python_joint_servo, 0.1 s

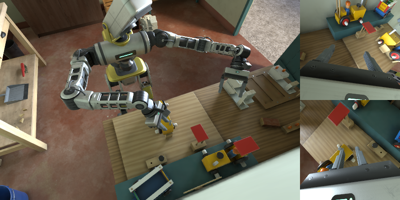R joints 101 15 -91 82 -87 64 13, 528 61 201, 29 41 -86, 82 -57 0, 33. L joints 23 67 8 89 -82 79 -37, 493 436 218, 62 -48 -61, -61 -79 0, 90. Torso joints 373. Base. Camera 809 -86 918, -52 15 -84, 34 94 -5
right.servo_j([1.755, 0.268, -1.581, 1.432, -1.516, 1.117, 0.232])
right.gripper.move(0.033)
left.servo_j([0.397, 1.171, 0.143, 1.553, -1.433, 1.372, -0.645])
left.gripper.move(0.090)
torso.move(0.373)
base.move(0.000, 0.000, 0.000)

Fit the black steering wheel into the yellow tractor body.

right.servo_j([1.730, 0.298, -1.615, 1.386, -1.561, 1.091, 0.279])
right.gripper.move(0.045)
left.servo_j([0.398, 1.172, 0.143, 1.553, -1.433, 1.372, -0.644])
